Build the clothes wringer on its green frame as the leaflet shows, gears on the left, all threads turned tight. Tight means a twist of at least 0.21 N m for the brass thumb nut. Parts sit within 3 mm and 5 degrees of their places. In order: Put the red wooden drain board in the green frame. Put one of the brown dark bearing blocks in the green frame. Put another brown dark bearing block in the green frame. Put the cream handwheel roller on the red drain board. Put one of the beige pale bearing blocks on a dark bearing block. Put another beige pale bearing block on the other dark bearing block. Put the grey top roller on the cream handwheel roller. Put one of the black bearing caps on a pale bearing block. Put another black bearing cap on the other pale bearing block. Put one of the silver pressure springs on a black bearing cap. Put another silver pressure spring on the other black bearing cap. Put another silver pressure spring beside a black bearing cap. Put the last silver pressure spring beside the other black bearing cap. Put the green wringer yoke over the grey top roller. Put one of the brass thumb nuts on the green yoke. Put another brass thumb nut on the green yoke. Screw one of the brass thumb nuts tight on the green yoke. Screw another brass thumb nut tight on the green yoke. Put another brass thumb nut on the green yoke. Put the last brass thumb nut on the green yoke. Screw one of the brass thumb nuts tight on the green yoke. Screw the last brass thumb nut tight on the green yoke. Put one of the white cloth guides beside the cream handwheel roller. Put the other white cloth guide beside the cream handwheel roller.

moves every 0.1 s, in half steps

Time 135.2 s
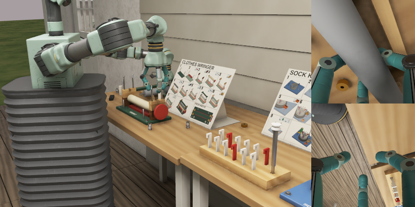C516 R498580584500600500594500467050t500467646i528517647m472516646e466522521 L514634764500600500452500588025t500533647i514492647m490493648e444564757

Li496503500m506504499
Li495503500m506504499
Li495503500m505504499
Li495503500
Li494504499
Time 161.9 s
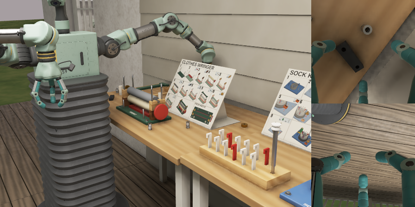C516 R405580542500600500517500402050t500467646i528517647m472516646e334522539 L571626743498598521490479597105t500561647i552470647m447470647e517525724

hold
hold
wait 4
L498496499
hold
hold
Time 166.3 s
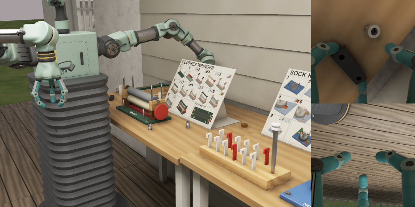C516 R405580542500600500517500402050t500467646i528517647m472516646e334522539 L571635743498598521490479597089t500550647i546472646m454472646e518532725

L497442501m509503499
L497414501i491503500m509504500
L496394500i490503500m510504500
L497384501i489504500
L497382501
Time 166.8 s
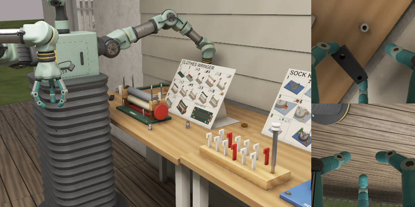C516 R404580542500600500517500402050t500467646i528517647m472516646e334522539 L571617743499598521490479597087t500550647i546474646m455474647e515520723

L497384501i489504499m511503499
L497396501i488503499
L497416501i488503499m512503499
L497442501i487503499
L497468501m513502499
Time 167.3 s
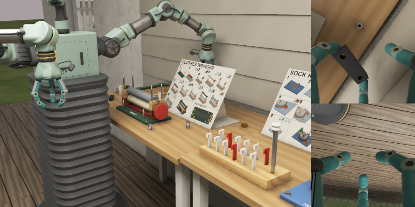C516 R405580542500600500517500402050t500467646i528517647m472516646e334522539 L571599743498598521490479597087t500550647i546475646m454475646e511508721

hold
L497494501i486503499m514502499
hold
Li485503499
Lm515502499
hold
Li484502499m516502499e495510518
Le492518534
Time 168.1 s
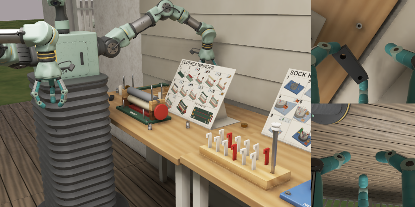C516 R405580542500600500517500402050t500467646i528517647m472516646e334522539 L571598743498598521490479597086t500550647i545475646m454475647e510507721

Le487526547
Li483502499m517502499e487530547
Le488532546
Lm518502498e489534544
Li482503498e492538541
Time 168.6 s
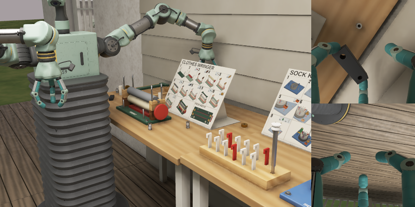C516 R405580542500600500517500402050t500467646i528517647m472516646e334522539 L571598743498598521490479597087t500550647i545475647m455475647e507513731

Le492540538
Lm519503498e493542535
Li481503498e494544533
Le495546531
Li480503497m520503497e495544527
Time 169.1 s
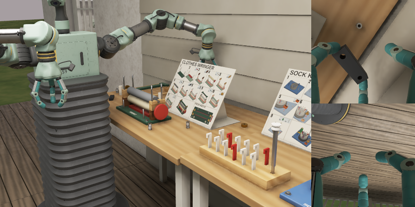C516 R405580542500600500517500402050t500467646i528517647m472516646e334522539 L571598743498598521490479597087t500550647i545475647m455474647e505521740

Le497546523
Le499546520
Li479503497e500548518
Lm521503497e501548516
Le503548513
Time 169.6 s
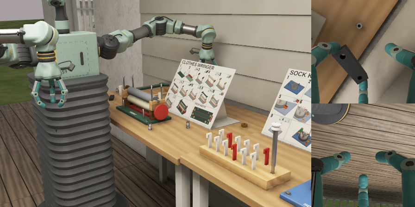C516 R405580542500600500517500402050t500467646i528517647m472516646e334522539 L571598743498598521490479597086t500550647i545475647m455475647e504530745

Le502544510
Li478503497m522504497e504542506
Le504544505
Le505544503
Li477503497m523504497e506542501
